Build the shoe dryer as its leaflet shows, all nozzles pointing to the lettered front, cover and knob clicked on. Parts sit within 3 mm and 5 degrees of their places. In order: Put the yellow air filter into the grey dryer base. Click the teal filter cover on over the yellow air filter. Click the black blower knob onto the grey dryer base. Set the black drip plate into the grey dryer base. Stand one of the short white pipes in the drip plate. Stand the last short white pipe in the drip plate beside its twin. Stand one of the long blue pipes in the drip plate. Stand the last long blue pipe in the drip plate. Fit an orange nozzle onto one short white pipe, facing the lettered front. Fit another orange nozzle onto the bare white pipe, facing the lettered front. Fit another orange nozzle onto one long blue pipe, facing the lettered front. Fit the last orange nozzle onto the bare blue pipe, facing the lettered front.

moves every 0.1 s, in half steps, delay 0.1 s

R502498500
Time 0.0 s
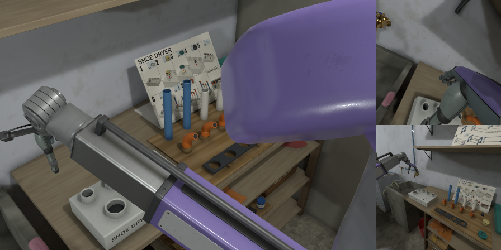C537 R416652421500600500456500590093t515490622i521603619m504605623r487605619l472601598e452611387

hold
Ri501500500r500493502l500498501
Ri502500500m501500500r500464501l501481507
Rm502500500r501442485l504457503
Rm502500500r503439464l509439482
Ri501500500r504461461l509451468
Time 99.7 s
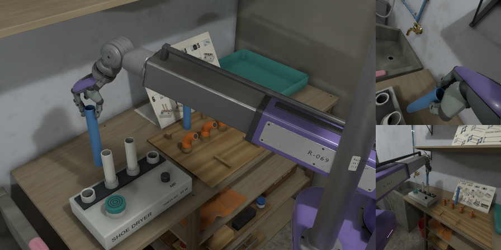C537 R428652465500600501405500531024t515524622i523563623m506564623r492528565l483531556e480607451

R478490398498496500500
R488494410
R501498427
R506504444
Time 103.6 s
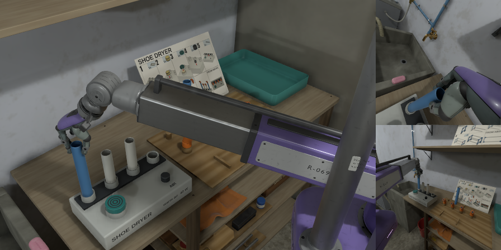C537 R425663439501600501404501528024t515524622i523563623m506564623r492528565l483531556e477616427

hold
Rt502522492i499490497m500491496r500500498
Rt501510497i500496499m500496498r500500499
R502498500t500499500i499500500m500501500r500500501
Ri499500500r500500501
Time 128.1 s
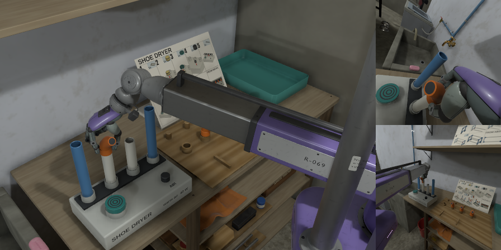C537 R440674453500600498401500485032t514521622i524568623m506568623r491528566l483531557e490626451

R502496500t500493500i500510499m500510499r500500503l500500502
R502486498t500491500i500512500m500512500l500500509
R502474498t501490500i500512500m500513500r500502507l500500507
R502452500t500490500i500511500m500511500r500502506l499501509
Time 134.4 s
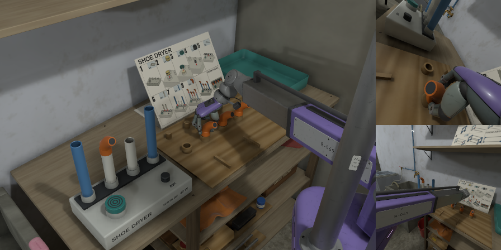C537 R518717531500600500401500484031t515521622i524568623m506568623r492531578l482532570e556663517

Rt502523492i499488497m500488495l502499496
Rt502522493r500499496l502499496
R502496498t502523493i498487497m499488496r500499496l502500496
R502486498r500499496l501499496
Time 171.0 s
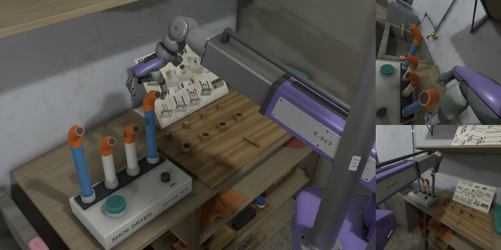C537 R471645482500600499400500501074t515502622i524591623m506591623r492530573l482531564e518603470

R507420485t500501500r500501503
R515432464r500501503
R528452438l500501502
R536472413
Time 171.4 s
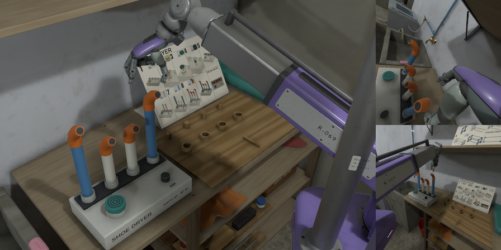C537 R472630477500600499400500501076t515502622i524593622m506593623r492531577l482531569e518589468

R539490401l500501502
R537500401
R530506416500500500500
R522508435
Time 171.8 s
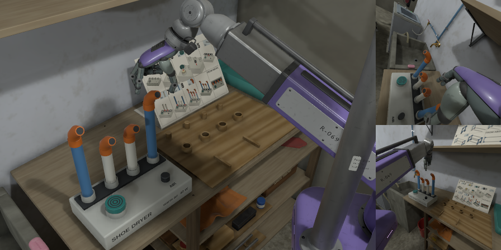C537 R480628458500600499400500501076t515502622i524593622m506593623r492532578l482532570e526588450

R515508450
R510504467
R505502483
R503500494
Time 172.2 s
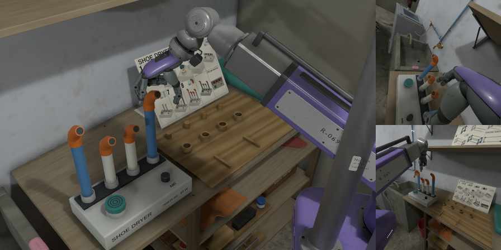C537 R482630448500600500400500501076t515502622i524593622m506593623r492532578l482532570e530590440

hold
hold
hold
hold
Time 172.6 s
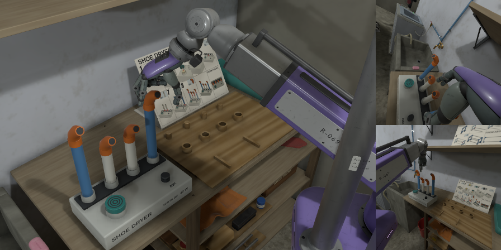C537 R482630448500600499400500501076t515502622i524593622m506593623r492532578l482532570e530590440

hold
hold
hold
hold
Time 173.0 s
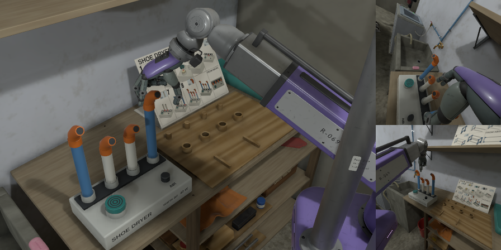C537 R482630448500600499400500501076t515502622i524593622m506593623r492532578l482532570e530590440

done
